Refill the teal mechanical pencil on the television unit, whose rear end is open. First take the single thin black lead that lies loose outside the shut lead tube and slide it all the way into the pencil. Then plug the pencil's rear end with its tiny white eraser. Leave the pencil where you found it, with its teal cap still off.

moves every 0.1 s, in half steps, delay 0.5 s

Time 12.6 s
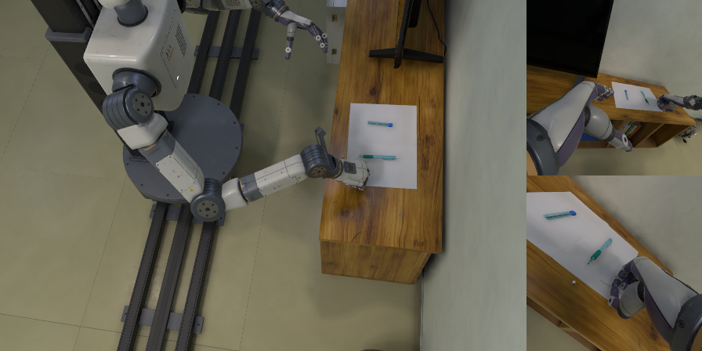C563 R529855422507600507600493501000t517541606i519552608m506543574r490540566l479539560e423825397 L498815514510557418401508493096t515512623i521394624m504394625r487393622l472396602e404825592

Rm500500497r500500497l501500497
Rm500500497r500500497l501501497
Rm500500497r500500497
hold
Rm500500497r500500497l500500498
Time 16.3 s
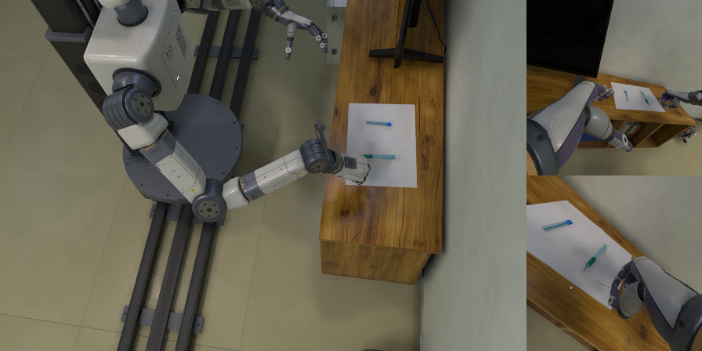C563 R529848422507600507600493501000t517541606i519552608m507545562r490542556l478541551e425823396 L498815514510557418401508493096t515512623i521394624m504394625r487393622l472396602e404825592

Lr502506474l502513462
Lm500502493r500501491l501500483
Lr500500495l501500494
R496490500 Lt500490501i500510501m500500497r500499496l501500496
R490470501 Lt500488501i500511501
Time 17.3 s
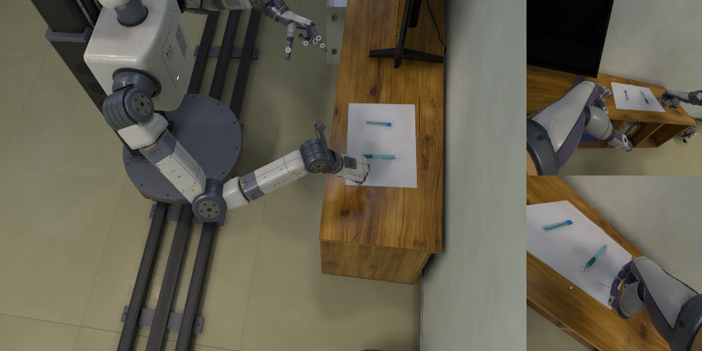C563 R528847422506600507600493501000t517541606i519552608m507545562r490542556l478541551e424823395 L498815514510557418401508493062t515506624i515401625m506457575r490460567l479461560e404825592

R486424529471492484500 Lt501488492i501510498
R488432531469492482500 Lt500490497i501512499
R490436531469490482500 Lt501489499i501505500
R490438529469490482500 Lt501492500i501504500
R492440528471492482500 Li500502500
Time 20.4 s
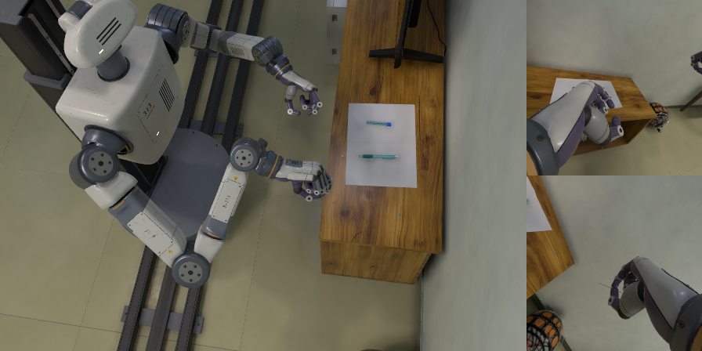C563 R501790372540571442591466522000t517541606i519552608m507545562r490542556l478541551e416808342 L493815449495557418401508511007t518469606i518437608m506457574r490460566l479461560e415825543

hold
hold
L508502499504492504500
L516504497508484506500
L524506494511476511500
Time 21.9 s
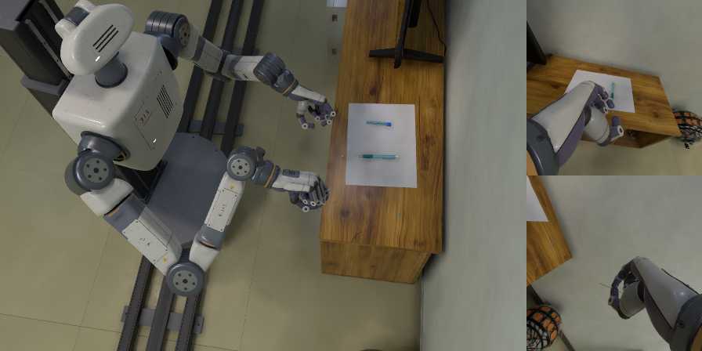C563 R500789370540571441592466521000t517541606i519552608m507545562r490542556l478541551e416808340 L505819445514573433404492472007t518469606i518437608m506457574r490460566l479461560e430834519

L535510490517468513500
L537510492517468515500
L537510492517468515500
L539510490517466513500
L539512490517466513500e527480422
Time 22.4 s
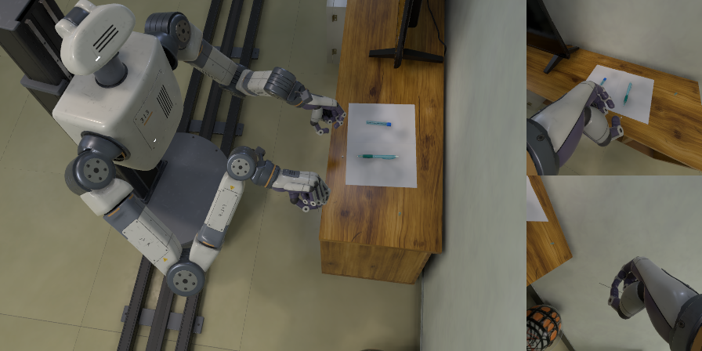C563 R500789370540571441592466521000t517541606i519552608m507545562r490542556l478541551e416808340 L515822444521584450418487444008t518469606i518437608m506457574r490460566l479461560e443832503

L539512492517468513500e503486392
L537512490517468515500e493482381
L535514490517468515500e500470396
L537516492517468513500e511460415
L539520492517466513500e520452429
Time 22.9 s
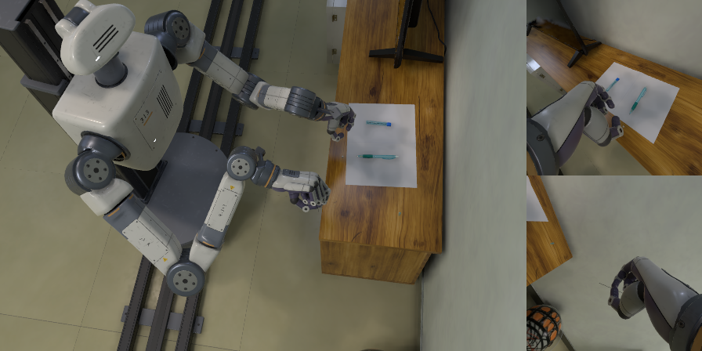C563 R500789370540571441592466521000t517541606i519552608m507545562r490542556l478541551e416808340 L525825442522593470440489420008t518469606i518437608m506457574r490460566l479461560e453827486

L539522490517466513500e532444442
L543528489517468513500e545434457
L545536489515470513500e556424473
L541554493511478509500e553434491
L534570496506486504500e542448503
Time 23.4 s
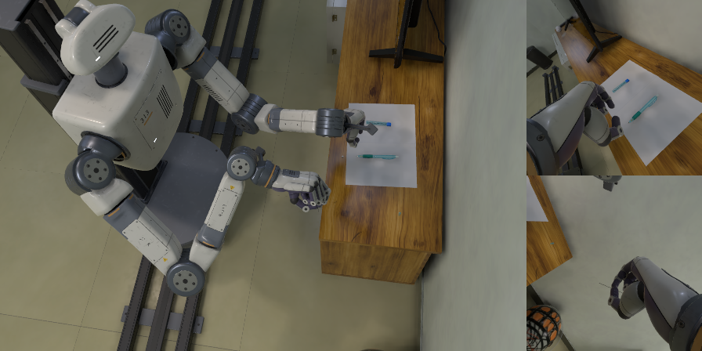C563 R500789370540571441592466521000t517541606i519552608m507545562r490542556l478541551e416808340 L534829441515598490467495406008t518469606i518437608m506457574r490460566l479461560e455818461

L524568497502494502500e530466508
L514552499e522480507
L506528500
hold
hold
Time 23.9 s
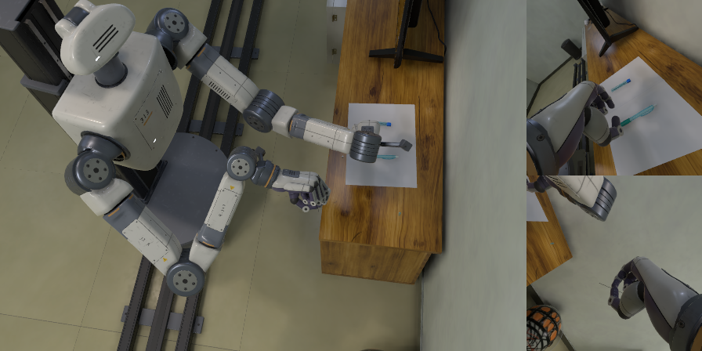C563 R500789370540571441592466521000t517541606i519552608m507545562r490542556l478541551e415808340 L544840439506600505490505401008t518469606i518437608m506457574r490460566l479461560e467801454

hold
L500512500
L500524500
L500528498
L500526498e506492502
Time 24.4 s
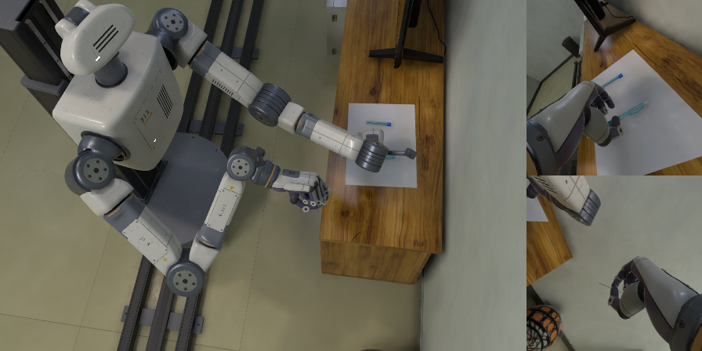C563 R500789370540571441592466521000t517541606i519552608m507545562r490542556l478541551e416808340 L546847439506600505490505401008t518469606i518437608m506457574r490460566l479461560e470798456

L500522500e510494505
L500516502
L500510500
hold
hold
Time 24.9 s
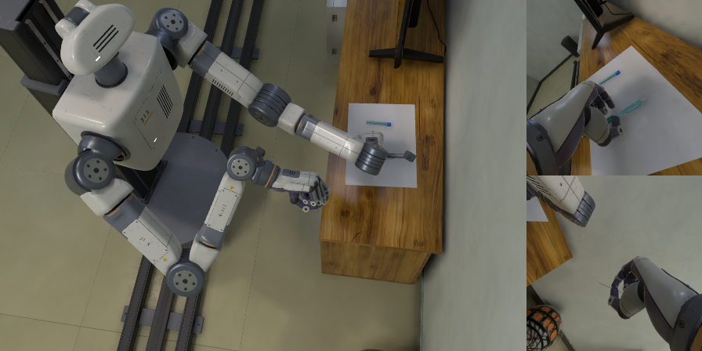C563 R500789370540571441592466521000t517541606i519552608m507545562r490542556l478541551e416808340 L546853439506600504490505401008t518469606i518437608m506457574r490460566l479461560e470798455

hold
Lt500495500i501505500
hold
Li500505500
Li500505500
Lt500499500i500505500
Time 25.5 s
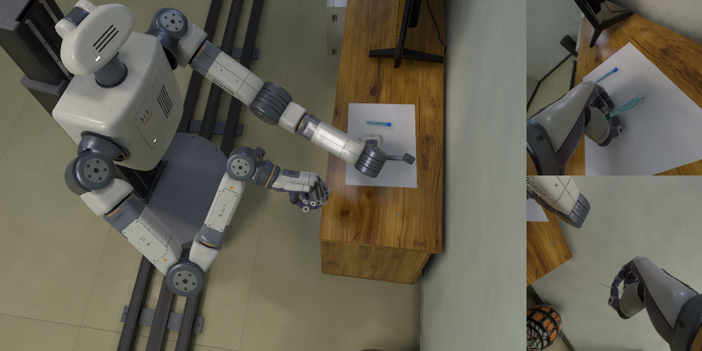C563 R500789370540571441592466521000t517541606i519552608m507545562r490542556l478541551e416808340 L546855439506600504490505401008t518469606i518437608m506457574r490460566l479461560e471797456

Lt500503500i500501500
Lt500500498i500501498m500500499r500500499l500500499
Lt501497497i501503497m500500497r500500497l501500497
Lt501495498i501505497
Lm500500497r500500497l501499497
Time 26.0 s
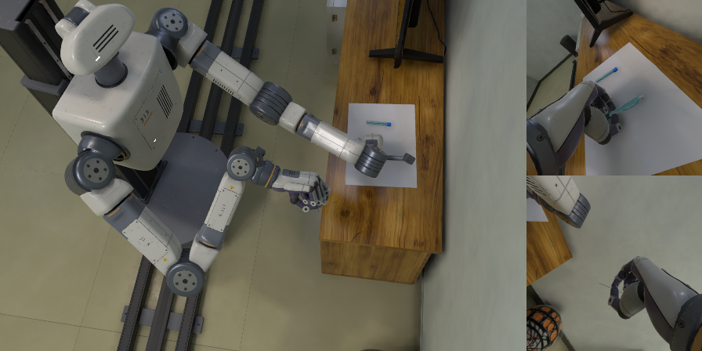C563 R500789370540571441592466521000t517541606i519552608m507545562r490542556l478541551e416808340 L546855439506600504490505401000t518465607i518443608m506457574r490460566l479461560e471797456

Li501505498m500500497r500500497l501500497
Lt500495498i501505498m500500497r500500497l500500498
Lm500500497r500500497l500500498
Lm500500497r500499497l500500498
hold
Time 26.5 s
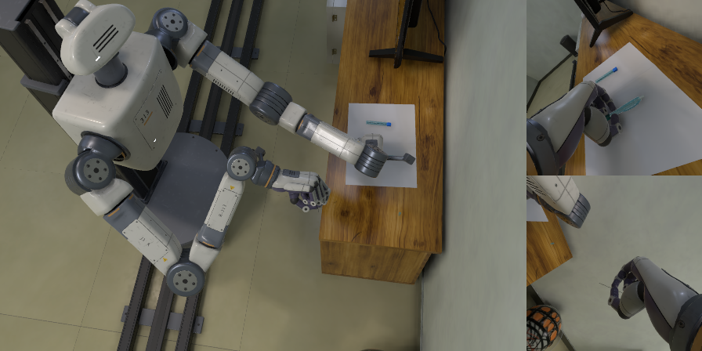C563 R500789370540571441592466521000t517541606i519552608m507545562r490542556l478541551e416808340 L546855439506600504490505401000t518465606i519444607m506457571r490460563l479461557e471797456

Lm500500497r500499498l500499498
hold
hold
Lm500499499r500499498l500499499
hold
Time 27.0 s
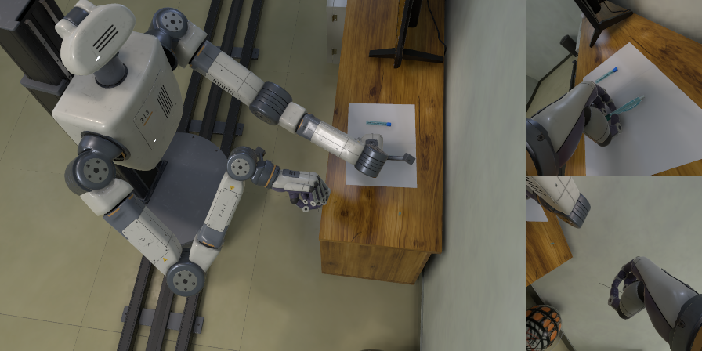C563 R500789370540571441592466521000t517541606i519552608m507545562r490542556l478541551e416808340 L546855439506600504490505401000t518465606i519444608m506457565r490459558l479460553e471797456

hold
R502498504 L500478502m500499499r499499499
R503498510 L500456502498502500500e507512522
R505496514 L492448500492510501500e501530544
R507496516 L482454497484520503500e494548560
R509496519 L476466495480526503500e486552557
R509498517 L478472497480528503500
R509498517 L478476497478528503500
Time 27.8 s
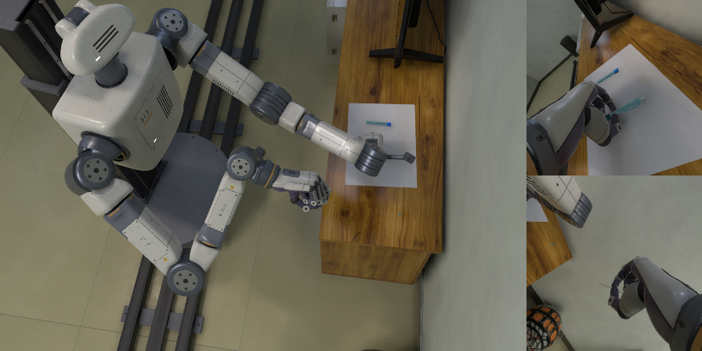C563 R501789371540571441592466521000t517541606i519552608m507545562r490542556l478541551e416808341 L546850439506600504490504401000t518465606i519444608m506455563r490458556l478459551e471799458

R509498517 L480478497478528503500
R509496519 L480480497478528503500
R509498519 L480480497480528503500
R509498519 L480480497480528503500
R509498517 L482480497478528503500e496514540
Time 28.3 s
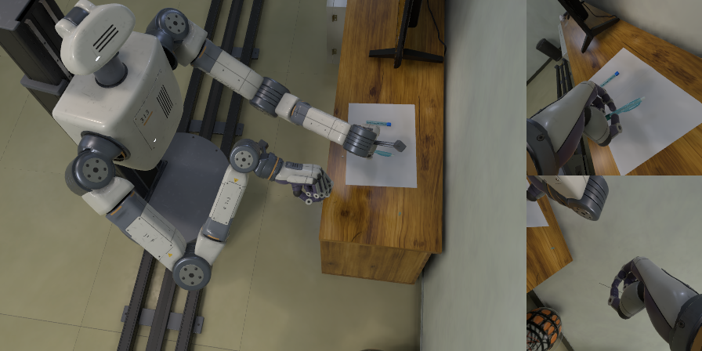C563 R503788376540571441592466521000t517541606i519552608m507545562r490542556l478541551e420808344 L541841437503599486468488406000t518465606i519444608m506455562r490457556l478459551e468810471

R509498517 L482482497478526503500e501510548
R509498517 L480482497478526503500e503506552
R509498519 L478482495478528503500e501504548
R507498518 L478480495478528503500e496504538
R507500518 L478482495478528503500e492508528
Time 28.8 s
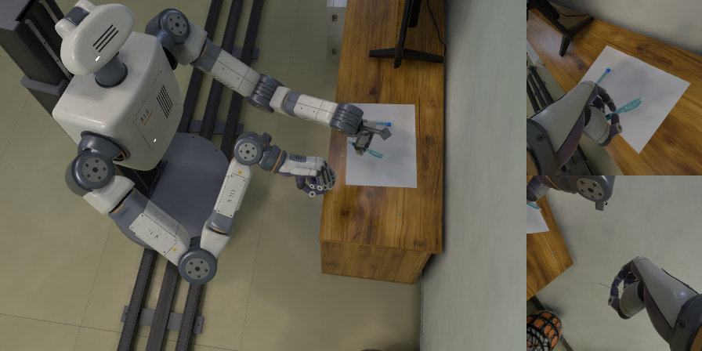C563 R505788380540571441592466521000t517541606i519552608m507545562r490542556l478541551e423807348 L535836435495594468446470421000t518465606i519444608m506455562r490457556l478458551e465816480

R507500518 L480482495478528503500
R507500518 L480482495478528503500
R505500518 L480482495478528503500
R505502518 L480484493478526503500
R505502520 L480484493480526503500
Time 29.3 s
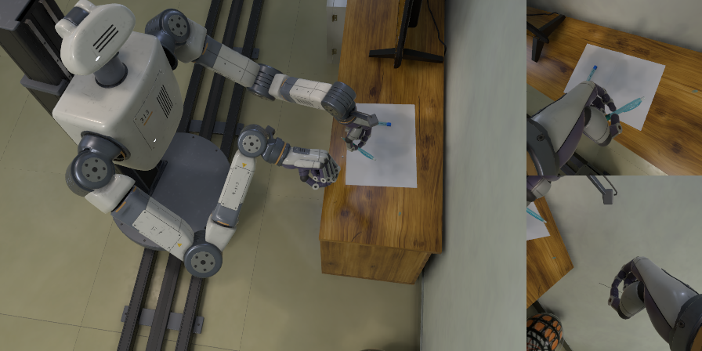C563 R507787385540571441592466521000t517541606i519552608m507545562r490542556l478541551e426806352 L529831434483586452430455444000t518465606i519444608m506455562r490457556l478458551e465818491

R505502520 L480484495478528503500
R505502518 L482482495478528503500
R503502518 L480482493478528503500
R503502520 L480484493478528503500
R503502520 L480484493478526503500e499500516
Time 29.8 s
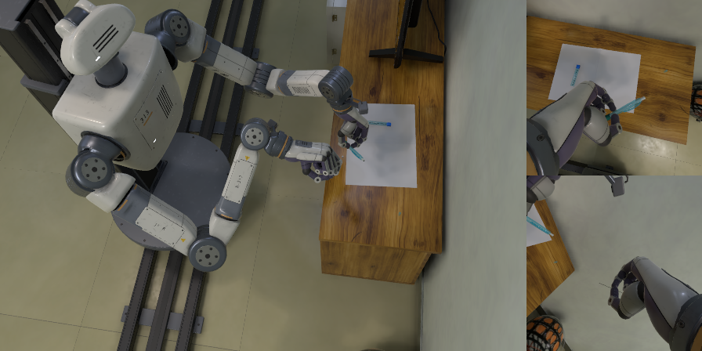C563 R509787390540571441592466521000t517541606i519552608m507545562r490542556l478541551e429806356 L523826431468576443421446472000t518465606i519444608m506455562r490457556l478458551e462820494

R503504520 L480484493478526503500e504494526
R503504518 L480484493480528501500e505494520
R503504518 L482482493478528501500
R503502518 L481482491478528503500
R503502520 L481484491478526503500e504496504
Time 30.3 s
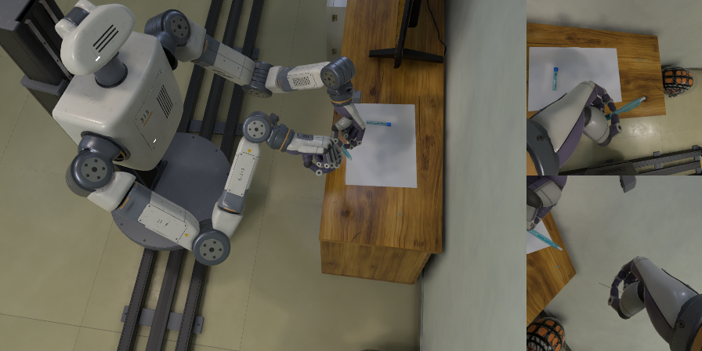C563 R510788395540571441592466521000t517541606i519552608m507545562r490542556l478541551e431806360 L517821430452563439419441504000t518465606i519444608m506455562r490457556l478458551e461821497

R503502518 L483486491480524503500e507492514
R503502516 L484486495482522503500e507492510
R503502512 L486490495486518501500
R501502508 L492492496490512501500
L496496498496508502500
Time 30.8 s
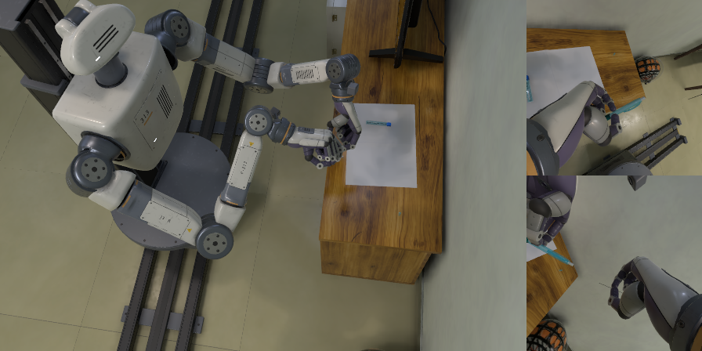C563 R510789400540571441592466521000t517541606i519552608m507545562r490542556l478541551e432806363 L512816427436550442425444534000t518465606i519444608m506455562r490457556l478458551e462820499

R500500502
hold
hold
R498508506500502498500
R495514512502504496500
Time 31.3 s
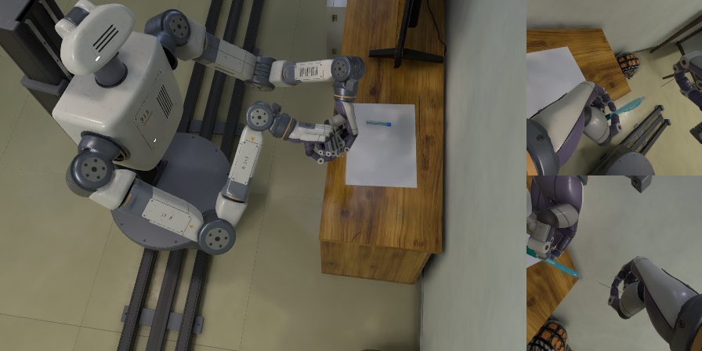C563 R511789403540571441592466521000t517541606i519552608m507545562r490542556l478541551e433805366 L508813426427543447432447551000t518465606i519444608m506455562r490457556l478458551e463819500

R493518516502506496500
R493518516502506494500
R493516514
R495514510500504496500
hold
hold
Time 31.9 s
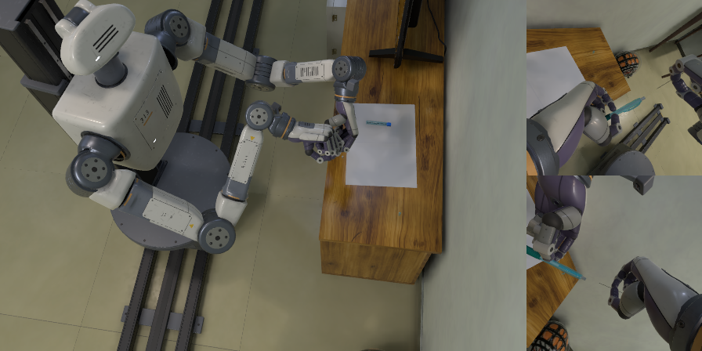C563 R510791404540571441591464519000t517541606i519552608m507545562r490542556l478541551e432807367 L508813427427543447432447551000t518465606i519444608m506455562r490457556l478458551e463819500

hold
R498502502
R498504504
R500506506
hold
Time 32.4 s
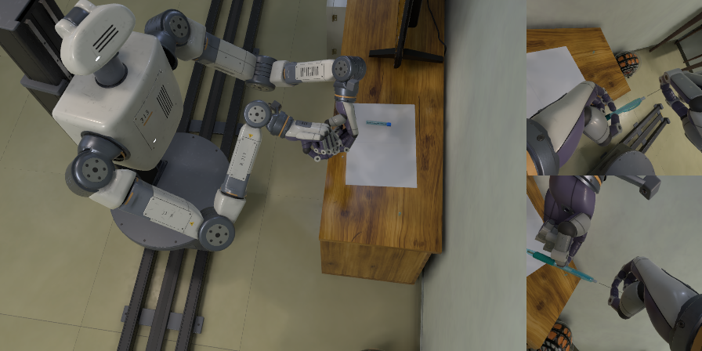C563 R509794407540570440591461515000t517541606i519552608m507545562r490542556l478541551e431809369 L508813427427543447432447551000t518465606i519444608m506455562r490457556l478458551e463819500

R500504504
R500504504
R500506506
R501506508e504496500
R501508510e506492496
R501508508e506490494
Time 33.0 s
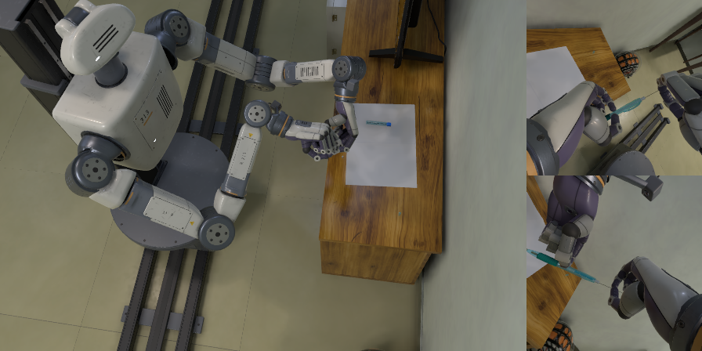C563 R509795408540570440591461515000t517541606i519552608m507545562r490542556l478541551e431809370 L508813427427543447432447551000t518465606i519444608m506455562r490457556l478458551e463819500

R500510508e506490494
R499510510e506490496
R501508508e504494498
R502506506 Li501506497r500499500
hold
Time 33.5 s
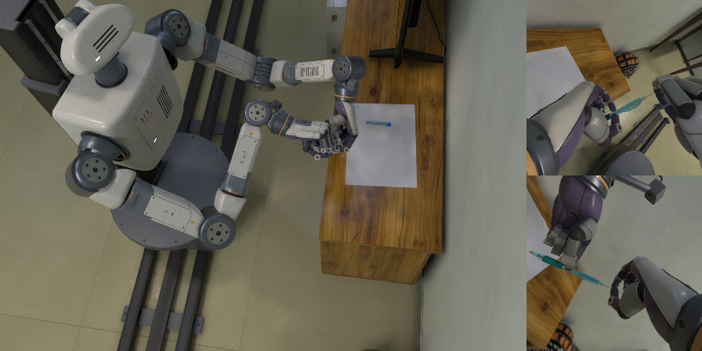C563 R509797410540569440591461515000t517541606i519552608m507545562r490542556l478541551e432808369 L508813427427543447432447551000t518465606i519444608m506455562r490457556l478458551e463819500

hold
hold
Rt501503498i501497498
Rt501500500i500499500
Rt500498500i500502500
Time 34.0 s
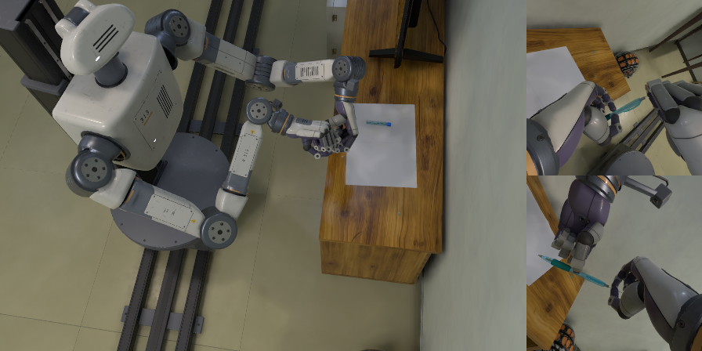C563 R509799412540569440591461515000t517541606i519552608m507545562r490542556l478541551e433807369 L508813427427543447432447551000t518465606i519445608m506455562r490457556l478458551e463819500

Rt500495500i499507500m500499504r500500503l500500502
Rm500499506r500499504l500499503
Rm500500507r500497504l501498506
Rm500500506r500499505
Rm500500505r500500504l500500503
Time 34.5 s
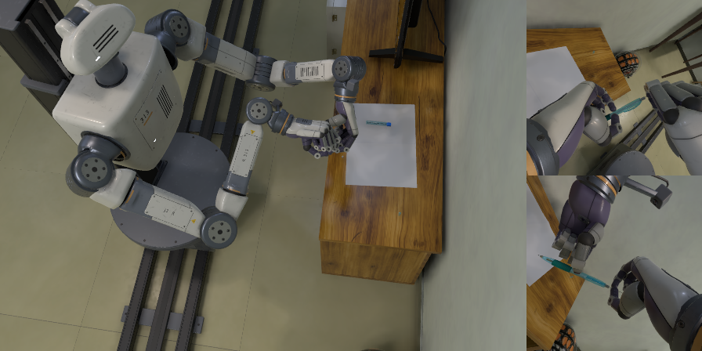C563 R509799412540570440591461515000t517540607i519553609m507545562r490542556l478541551e433807369 L508813427427543447432447551000t518465606i519445608m506455562r490457556l478458551e463819500

Rm500500502r500501503l500500502
Rm500500502r500500502l500500502
Rr500500502
hold
Rm500500501r500500501
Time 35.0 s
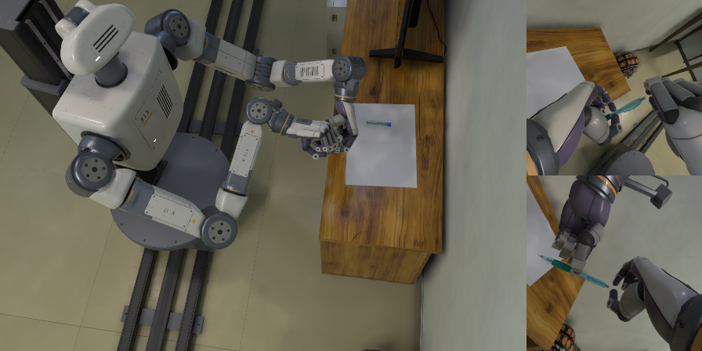C563 R509799412540570440591461515001t517535606i518559608m507544572r490540563l479540557e433807369 L508813427427543447432447551000t518465606i519445608m506455562r490457556l478458551e463819500

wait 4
R500500502
hold
hold
hold
R499484484 L501500516
R498472470500498502500 L504502536e498496536
R502484472500490508500 L506502557e498490560
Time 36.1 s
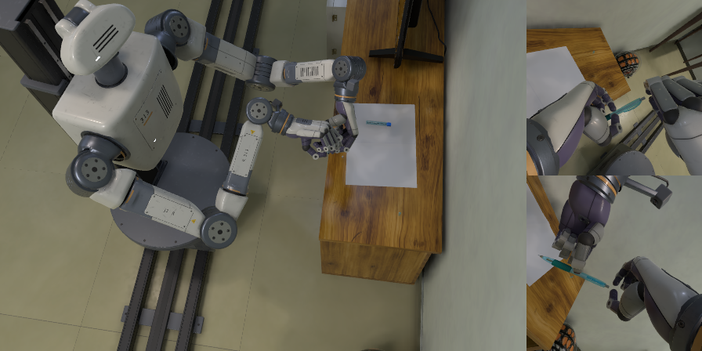C563 R509799412540570440591461515001t517535606i518559608m507544574r490541566l479540559e433807369 L508813427427543447432447551000t518465606i519445608m506455562r490457556l478458551e463819500

R504512492497482516500 L508502569
R509538513497476522500 L509502575e494490558
R512556531497474524500 L509502573e494482564
R513568541497472524500 L509500575e492480562
R513572547497472524500 L509500573e491486550
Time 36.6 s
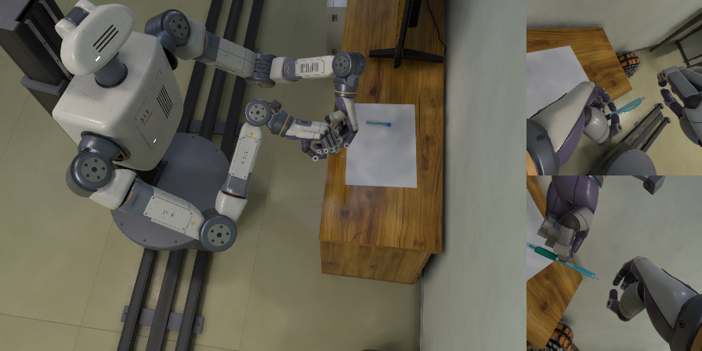C563 R509796408540570441591463518001t517535606i518559608m507544574r490541566l479540559e433806366 L509813433427543447432447551000t518465606i519445608m506455562r490457556l478458551e463818506

R513576549497472524500 L509502573e491484550
R515578549497474524500 L509502573e490476558
R519578549499476520500 L509502575e489474555
R519578551499480516500e517484515 L508502573
R521578551499486512500e530464508 L508502573e490480539
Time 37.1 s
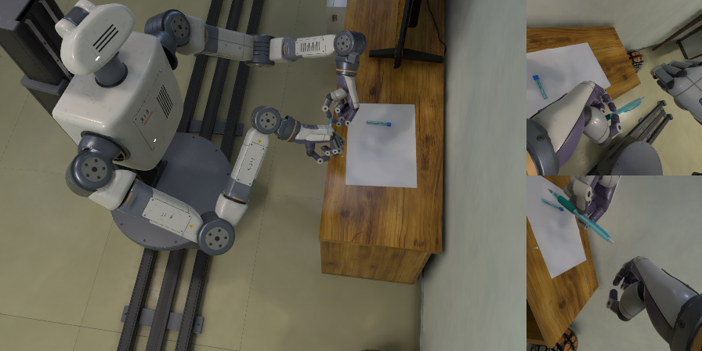C563 R512810415538577448590483540001t517535606i518559608m507544574r490541566l479540559e432807366 L512813452427543447432447551000t518465606i519445608m506455562r490457556l478458551e461814521

R523576550500492506500e535454514 L509502573e489470549
R523572548e528462526 L510502569e491470544
R521564541e524468532 L508502561e492478532
R518550533502500500500e518476531 L505500546
R513534523e510488527 L504500532
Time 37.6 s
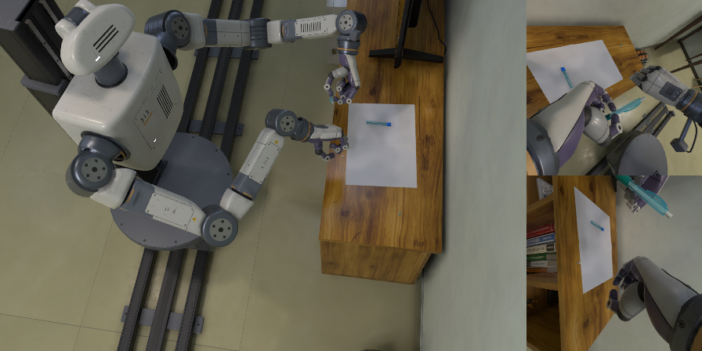C563 R517831429533581452582499557001t517535606i518559608m507544574r490541566l479540559e435805371 L514814471427543447432447551000t518465606i519445608m506455562r490457556l478458551e459809534

R507518512 L503500518
hold
hold
hold
R500510500 Lt500496499i501506496
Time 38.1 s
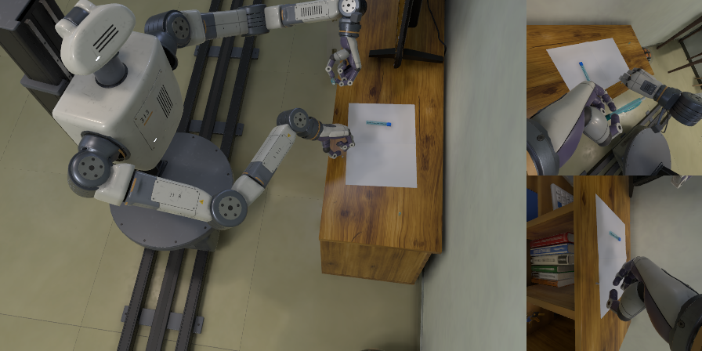C563 R522846438533582453582500558001t517535606i518559608m507544574r490541566l479540559e441797378 L516814485427543447432447551000t518465606i519445608m506455562r490457556l478458551e457803541

R500520498
R500524498
R498522500
R498520500 Lt500494498i501506497
R500516500
hold
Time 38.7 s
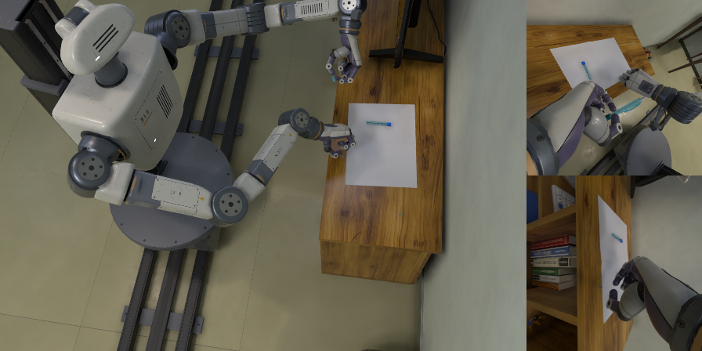C563 R522848439533582453582500558001t517535606i518559608m507544574r490541566l479540559e440798379 L516814486427543447432447551001t518465606i519445608m506455562r490457556l478458551e457803541

hold
hold
Rt500504500i500494500
hold
Ri501494499
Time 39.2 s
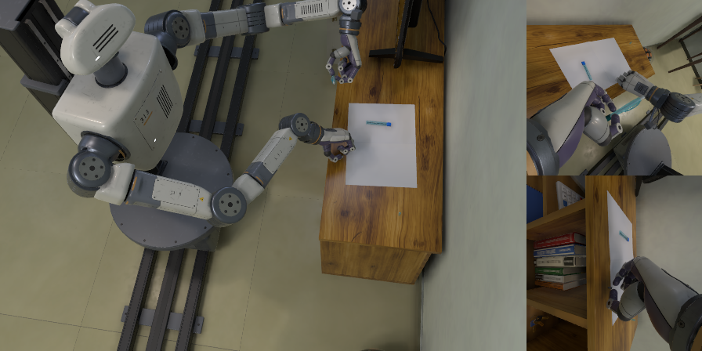C563 R522853439533582453582500558001t517535606i518559608m507544574r490541566l479540559e439800380 L516814486427543447432447551000t518465607i519445608m506455562r490457556l478458551e457803541

Rt500503500i501496499
Rt500499500i500498499
Rt501501498i501497498m500500499r500500499l500500499
Rt501502497i501496497m500500497r500500497l500500497
Rt501505497i501496498
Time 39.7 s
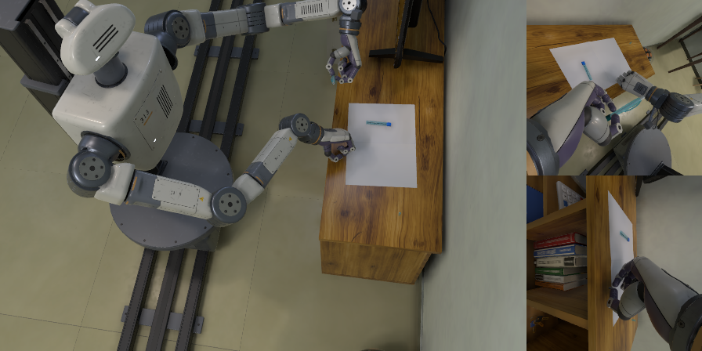C563 R522853439533582453582500558000t517539606i519554609m507544574r490541566l479540559e439800380 L516814486427543447432447551000t518465607i519445608m506455562r490457556l478458551e457803541

Rm500500497r500500497l501501498
Rm500500497r500500497l501501498
Rm500500497l501501498
Rm500500497r500500497l500500498
hold
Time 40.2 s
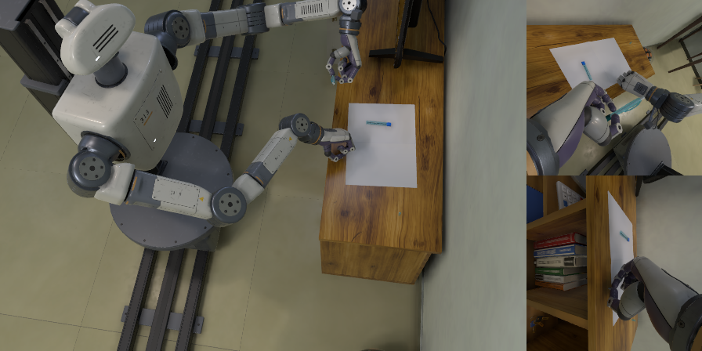C563 R522853439533582453582500558000t518538606i520552607m507544572r490541564l478540557e439800380 L516814486427543447432447551000t518465607i519445608m506455562r490457556l478458551e457803541

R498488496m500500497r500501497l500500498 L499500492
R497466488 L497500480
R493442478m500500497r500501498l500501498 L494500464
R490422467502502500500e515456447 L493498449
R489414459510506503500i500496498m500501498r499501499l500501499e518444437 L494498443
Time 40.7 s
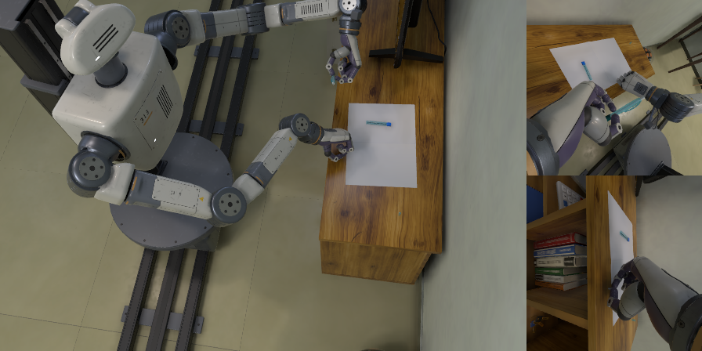C563 R522853439533582453582500558000t518538606i520552608m507544568r490540560l479541554e439800380 L516814486427543447432447551000t518465607i519445608m506455562r490457556l478458551e457803541

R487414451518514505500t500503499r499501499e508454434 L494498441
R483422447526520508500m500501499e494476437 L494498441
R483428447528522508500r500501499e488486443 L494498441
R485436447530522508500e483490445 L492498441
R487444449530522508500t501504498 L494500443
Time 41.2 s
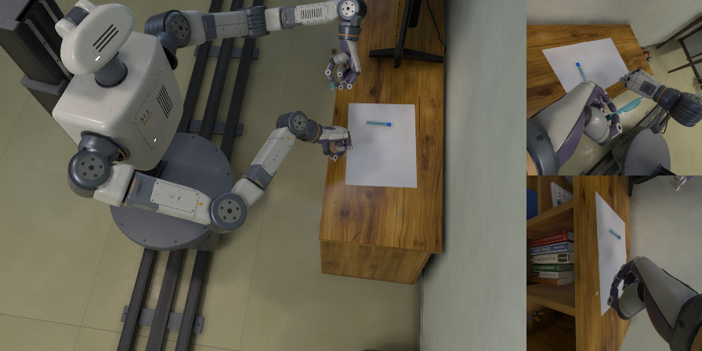C563 R520839434533582454582499557000t518540605i520551607m507544564r490542557l478541552e442792369 L515814478427543447432447551000t518465607i519445608m506455562r490457556l478458551e458805538

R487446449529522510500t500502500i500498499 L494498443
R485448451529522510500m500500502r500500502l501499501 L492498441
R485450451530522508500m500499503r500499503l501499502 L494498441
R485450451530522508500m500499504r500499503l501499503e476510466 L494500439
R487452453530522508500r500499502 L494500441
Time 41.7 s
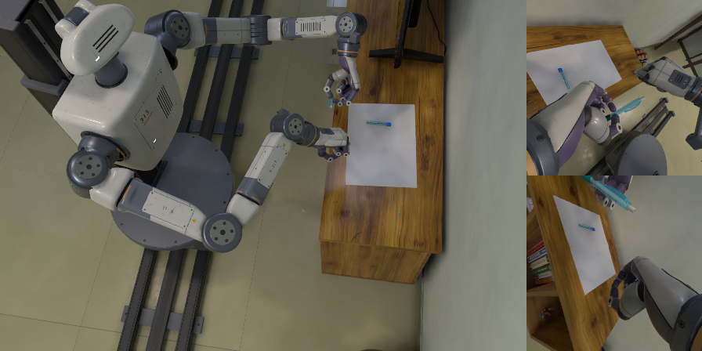C563 R516821421522593470591492541000t518540606i519551607m507545563r490543556l478542551e438789354 L513814462427543447432447551000t518465607i519445608m506455562r490457556l478458551e461808532

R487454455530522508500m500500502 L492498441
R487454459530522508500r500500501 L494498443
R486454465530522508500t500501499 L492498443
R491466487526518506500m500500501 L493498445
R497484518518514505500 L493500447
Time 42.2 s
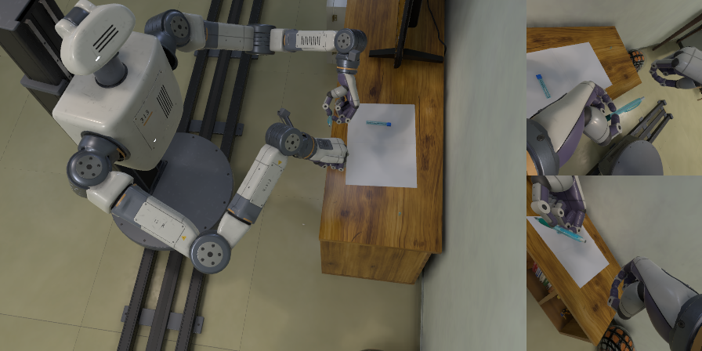C563 R511808409511599494598490520000t517540606i519551608m507544566r490542559l479541554e433790345 L511814447427543447432447551000t518465607i519445608m506455562r490457556l478458551e463811524

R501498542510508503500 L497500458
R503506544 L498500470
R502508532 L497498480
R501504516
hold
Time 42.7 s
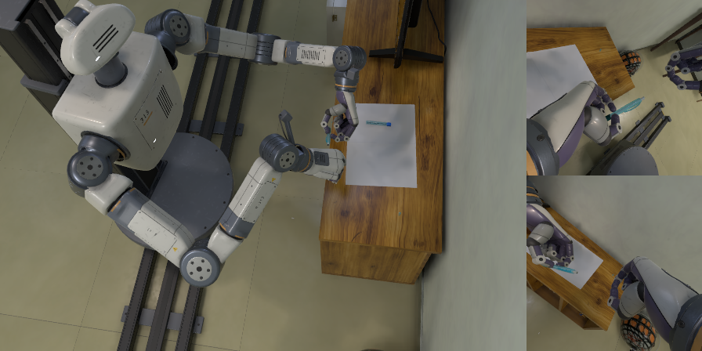C563 R508797403506598517600494500000t517539606i519551608m507544568r490542560l479541554e430791342 L509813432427543447432447551000t518465607i519445608m506455562r490457556l478458551e466812515

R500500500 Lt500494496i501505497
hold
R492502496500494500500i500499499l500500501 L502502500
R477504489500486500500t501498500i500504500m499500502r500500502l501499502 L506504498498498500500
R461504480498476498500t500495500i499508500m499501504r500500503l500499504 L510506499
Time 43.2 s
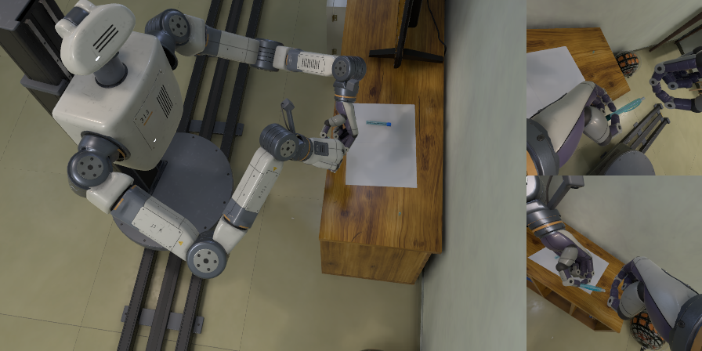C563 R509798411506598520600494497000t517539606i519551608m507544568r490542560l479541554e433791346 L508813426427543447432447551000t518465607i519445608m506455562r490457556l478458551e467812512

R448506473498466498500t500494501i499509500r500500502l500499504 L512508499496496500500
R440506468498462498500m500500502r500500502 L514510499496496500500
R438508468498460498500t500498500m500500502r500500502 L514510499496496500500
R440510472498460498500 L516508499496496500500
R443518478498460498500m500500502r500499501 L516510499496496500500
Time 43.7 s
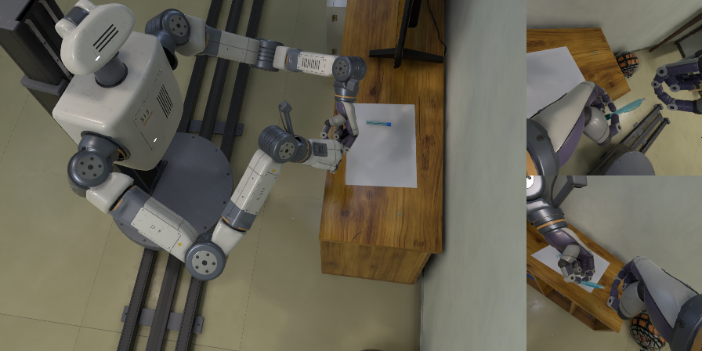C563 R505799409505598520600494504000t518538606i519553608m506544569r490542561l479540556e429793342 L509814426427543446432448551000t517465606i519445608m506455562r490457556l478458551e467813512

R449528487498460498500r500499501 L514510499498496500500
R456540497498460498500m500499501 L514508499498496500500
R463552510498462498500 L514508499496496500500
R471564522498462498500 L516510499496496500500
R476574531496460498500 L514510499496496500500
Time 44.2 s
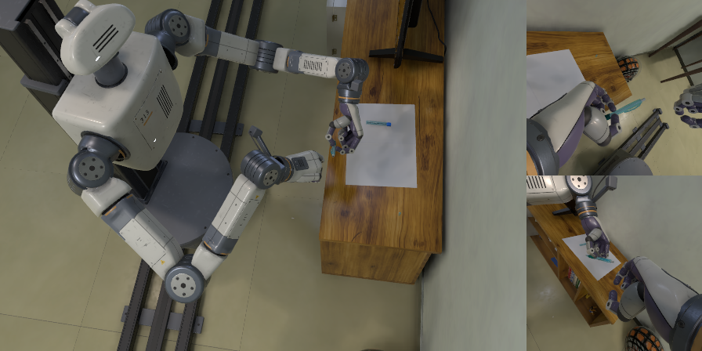C563 R490801402501598518592492537004t517533606i518561608m506544573r490542565l479539559e416796330 L513816426429541442430449550000t517465606i519445608m506455562r490457556l478458551e466813511

R482582539496460498500 L516508499496494500500
R487588547498462498500 L514510499
R491592554498464498500 L514510499498496500500
R495594554498466498500 L514510499496496500500
R497594556498466498500 L516508499496496500500
